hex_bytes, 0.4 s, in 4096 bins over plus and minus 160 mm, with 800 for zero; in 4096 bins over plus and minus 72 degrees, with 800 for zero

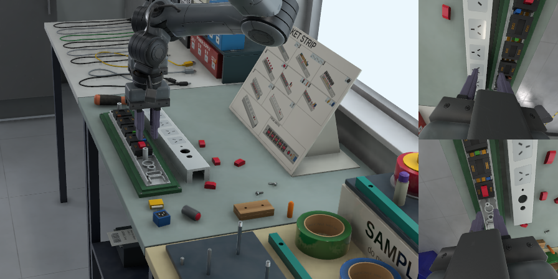R -112 688 1411, 0 100 0, 94 0 34, 25. L -128 688 1620, 0 100 0, -96 0 -29, 45. Base. Camera 786, 2 44 90, 100 -5 0

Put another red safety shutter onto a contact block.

52080170B7FD80A800BD2B3D4268A67FF7FE87DA3C800800800
